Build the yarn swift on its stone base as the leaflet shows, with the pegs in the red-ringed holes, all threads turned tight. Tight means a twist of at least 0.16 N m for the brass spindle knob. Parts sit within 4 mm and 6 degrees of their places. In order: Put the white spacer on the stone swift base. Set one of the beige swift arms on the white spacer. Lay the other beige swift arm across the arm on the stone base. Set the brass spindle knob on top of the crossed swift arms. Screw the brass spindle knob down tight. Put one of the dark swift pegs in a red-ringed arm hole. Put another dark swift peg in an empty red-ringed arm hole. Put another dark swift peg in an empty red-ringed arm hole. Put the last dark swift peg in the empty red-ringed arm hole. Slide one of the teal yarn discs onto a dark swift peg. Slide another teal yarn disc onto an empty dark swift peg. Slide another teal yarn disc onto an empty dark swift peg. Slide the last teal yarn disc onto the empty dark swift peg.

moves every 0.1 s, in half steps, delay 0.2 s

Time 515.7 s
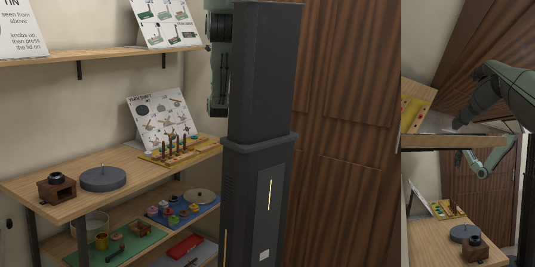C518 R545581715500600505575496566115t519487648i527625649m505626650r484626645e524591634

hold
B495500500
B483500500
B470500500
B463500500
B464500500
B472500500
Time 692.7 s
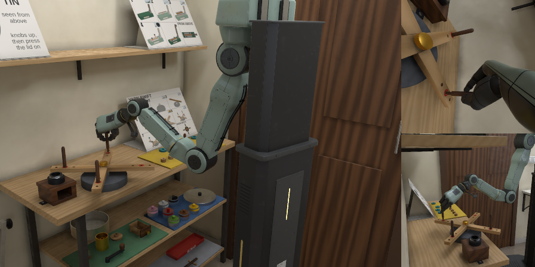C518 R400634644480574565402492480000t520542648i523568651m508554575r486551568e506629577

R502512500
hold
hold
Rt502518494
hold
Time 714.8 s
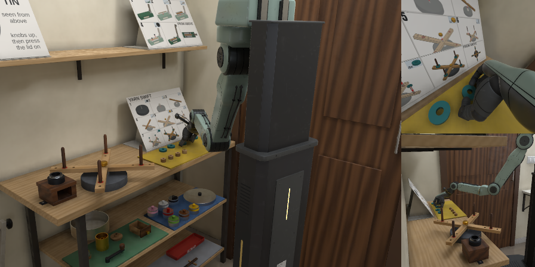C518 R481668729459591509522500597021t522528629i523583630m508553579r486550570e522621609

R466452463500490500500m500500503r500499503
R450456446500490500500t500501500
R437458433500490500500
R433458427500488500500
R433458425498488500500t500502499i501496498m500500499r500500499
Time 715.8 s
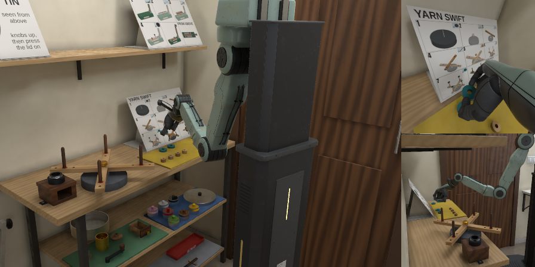C518 R456644701458591503506499600021t522528629i523583630m508553580r486550571e516626596

R431464425498488500500
R431464425498488500500
R431466425498488500500
R429468425498488502500
R429472425498488500500
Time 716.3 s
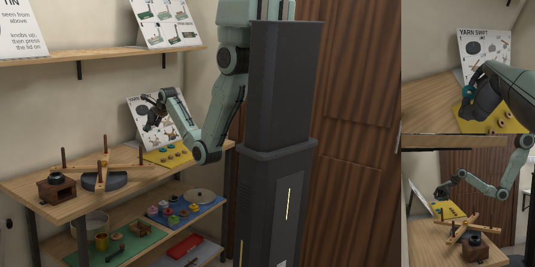C518 R437634680458591499495499600021t522528629i523583630m508553579r486551570e511627591

R431472423498488500500
R429474423500486500500
R429476423500486500500
R429480423498488500500
R431482423498488502500
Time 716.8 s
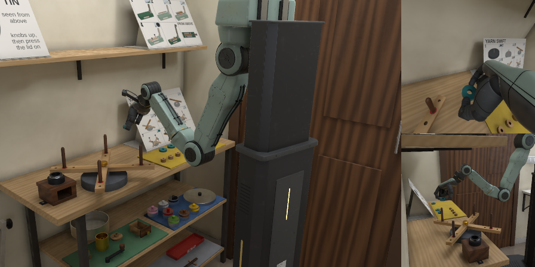C518 R419626660458591494486500599021t522528629i523583630m508553579r486551570e503626587

R429482423500488502500
R429486423500488500500
R428488421498488500500
R428488421498488500500
R429488423500488500500
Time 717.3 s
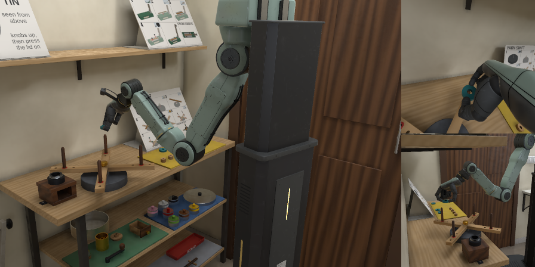C518 R397621636459591489473499596021t522528629i523583630m508553579r486551570e493623582

R429490423500488500500
R428490421498488502500
R431490425498490502500
R437494431500492502500
R450506444500490500500
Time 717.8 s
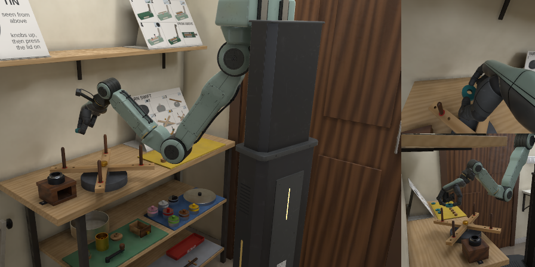C518 R377618614461591484463500593021t522528629i523583630m508553579r486551570e481618576

R466520461500490500500
R483534483500494502500
R496544496498496502500
R502538502
R502528502t501502499i500496499
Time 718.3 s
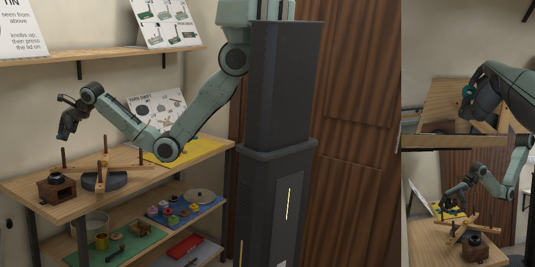C518 R365622600463591482456500590021t522528629i523583630m508553579r486551570e476616571

R502514500i500497499m500500501r500499502
Rm500500502
Rm500500503r500499502
Rt500501500r500500502
R500500502
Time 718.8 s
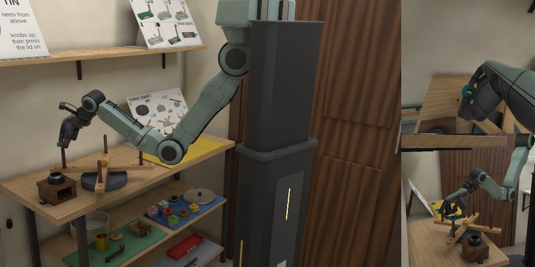C518 R366628600462591481455500589021t523528629i523583631m508553580r486550571e479618571

R498508502
R498516502
R500522502
R500526502
R500534500
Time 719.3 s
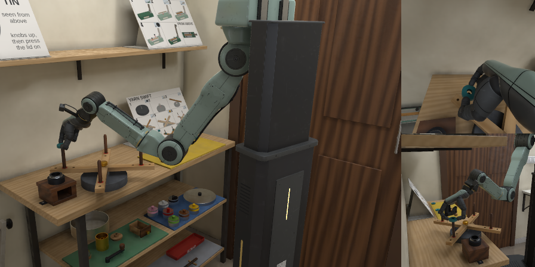C518 R365630601462591481455500589021t523528629i523583630m508553582r486550573e480618571

R500542500
R500554500
R502560500
R502556500
R500546500
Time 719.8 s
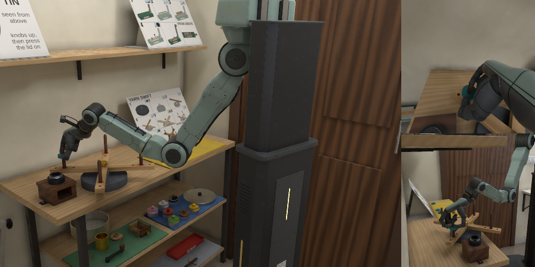C518 R365643601463591481455501589021t523528629i523583630m508553582r486550573e483620570

R500532500
R502520500
R502510500
hold
hold
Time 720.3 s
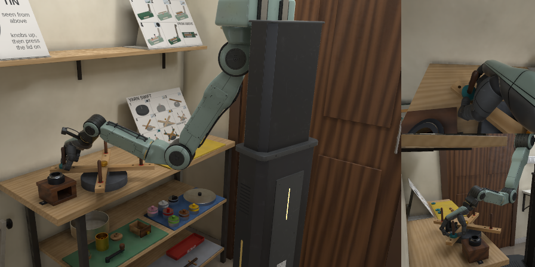C518 R365652601462591481455500589021t523528629i523583630m508553582r486550573e486622570

hold
Ri500498500
Rt501500500i500499500
Rt500499500i500501500
hold
Rt500498500i500501500
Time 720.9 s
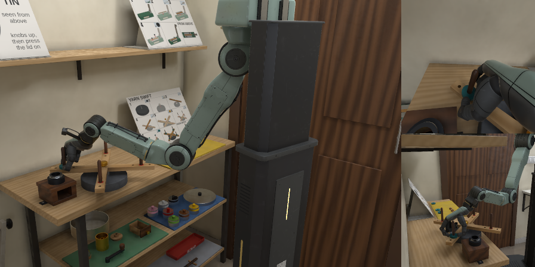C518 R365652601462591481455500589022t523528629i522584631m508553582r486550573e486622570

Rt500498500i500501500
Rt499495500i499506499
Ri499505500m500499504r500499503
Rm500499506r500499505
Rm500500506r500499505
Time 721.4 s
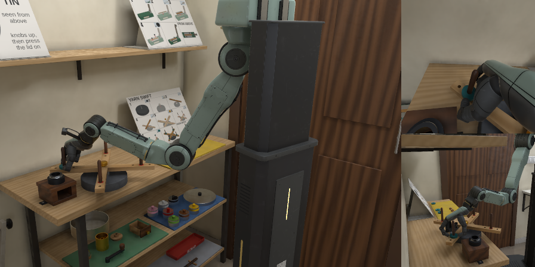C518 R365652601462591481455500589028t523523629i522588630m508553582r486550573e486622570

Rt499500500
Rm500500502r500500502
R504496502
R510488506
R518476509t500500501i500501501
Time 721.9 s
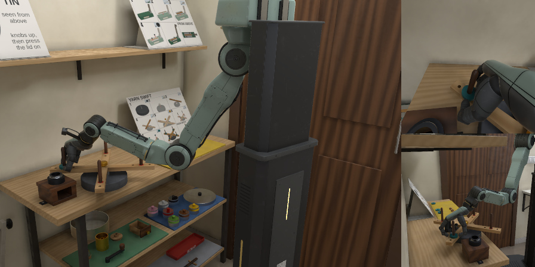C518 R365652601462591481455500589030t521522629i522590631m508552589r486549579e486622570

R527460515
R529450515
R525450513500504500500
R533456521500506500500
R552464536500506498500
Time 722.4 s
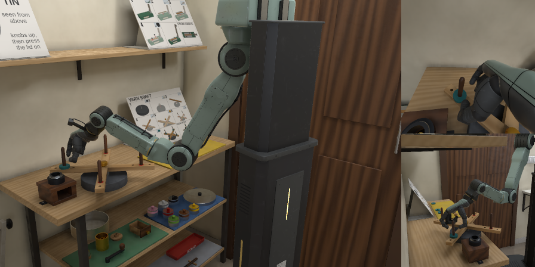C518 R372642604462590481455500590031t521522630i522591632m508552589r486549579e489623571

R570470549500506498500
R582474554500506500500
R587476558500506500500
R587478558500508498500
R585478558500508498500
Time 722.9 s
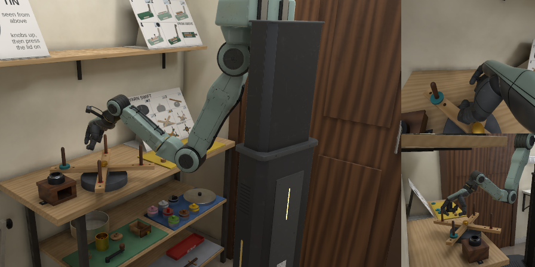C518 R389633616460590484461500592031t521522630i522591632m508552589r486549579e496626573

R585478560500506498500
R587482562500508498500
R585486564500508500500
R583492566500508500500
R579496571500508498500
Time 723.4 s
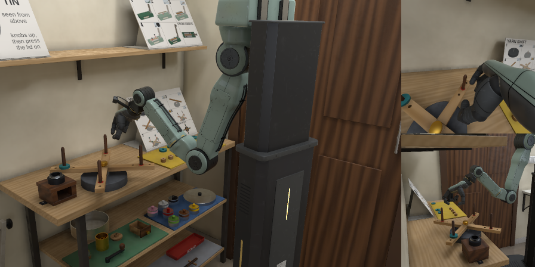C518 R413627633459590486468500595031t521522630i522591632m508552589r486549579e506629576

R575502575500508498500
R573508577500510498500
R571514577500510498500
R570518579502508500500
R564524579502508500500
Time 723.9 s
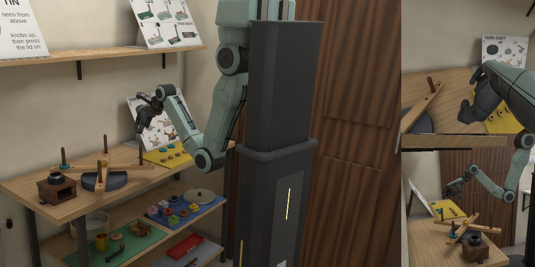C518 R434628654459590489476501597031t521522630i522591632m508552589r486549579e514630581

R560528581502508498500
R556532584502508498500
R554538584500508500500
R552540584500510500500
R550542584502510500500
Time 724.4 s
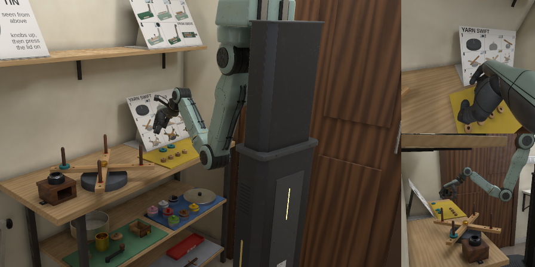C518 R450634674459591492481500598031t521522630i522591632m508552589r486549579e519630586

R548542582502508500500
R548544584502508500500
R546544584502510500500
R546546582502510500500
R539548570502508498500
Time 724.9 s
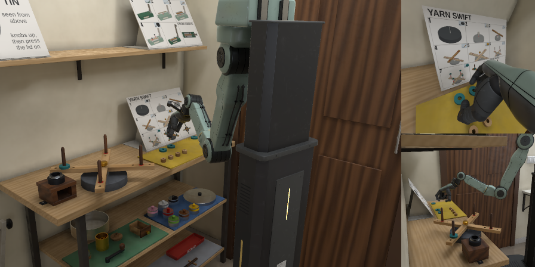C518 R465647700457590495489501599031t521522630i522591632m508552589r486549579e521627596

R528554551502508498500
R517548531
R507534514504504500500
R500520502
hold
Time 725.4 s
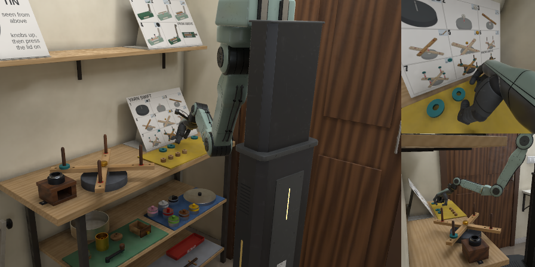C518 R473660715458591497495501600031t521522630i522591632m508552589r486549579e523624604

hold
hold
hold
R496504500
R490510500
R482516501
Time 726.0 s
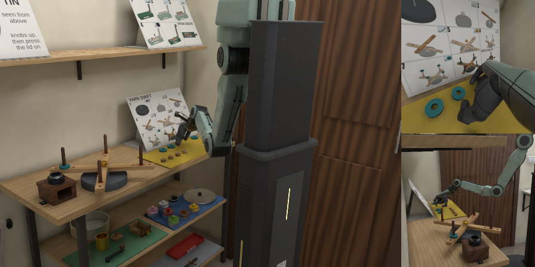C518 R473663715458591499496500600031t521522630i522591632m508552589r486549579e523624603

R476520501
R474524501
R476522501
R482516499
R490510498
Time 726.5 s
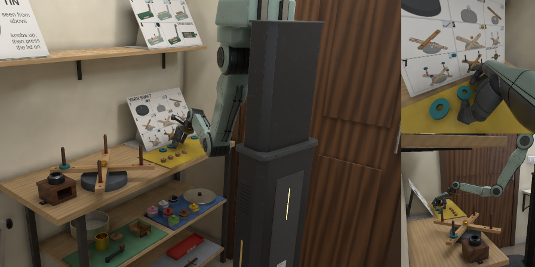C518 R468667716458591499496500600031t521522630i522591632m508552589r486549579e521623604

hold
hold
Rt500501499i500498499
R498508498t501505499i501495499
R498508498
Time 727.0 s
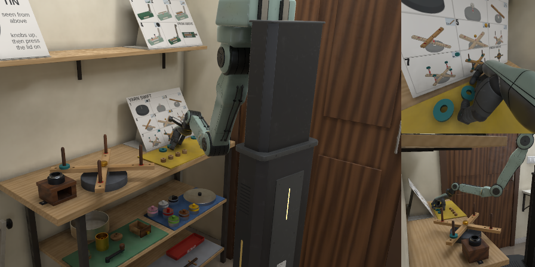C518 R466669716458591499496499600030t521522630i522591631m508552589r486549579e520623604

Ri500495500
Rt500503500i500495500
Rt500504500i500495500
Ri501495500
Rt499500500i500499500
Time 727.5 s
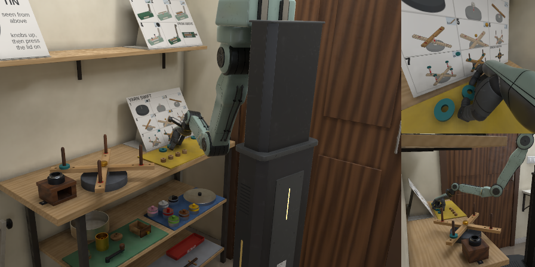C518 R466669716458591499496500600022t523527628i523584630m508552589r486549579e520623604

Rt499501499i500498499m500500498r500500498
Rt500502499i500498499m500500496r500500496
Rt500504500i501496499
Rm500500496r500500497
Rm500500496r500500497
hold
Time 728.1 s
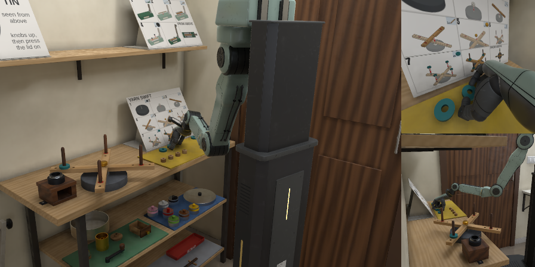C518 R465669716458591499496500600020t523528628i523582630m508552586r486549576e520623604

Ri500496499m500500496r500501497
R500504500
R500496500m500501497r500501497
R500488500
R500472500500498500500r500501498
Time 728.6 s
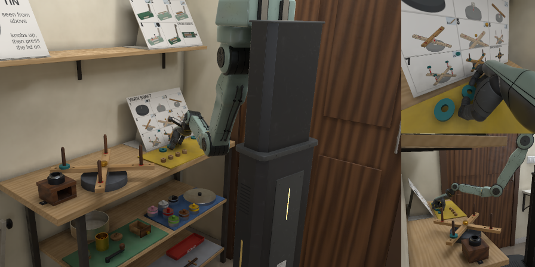C518 R466669716458591499496500600019t523529629i523582630m508552580r486550572e520623604

R500460496500492500500t499501499i500497499m500500501r500500501
R493452478500486500500m500500502
R484450455500484500500t500501499m500500503r500499502
R473452433498482500500r500500502
R466454417498480500500
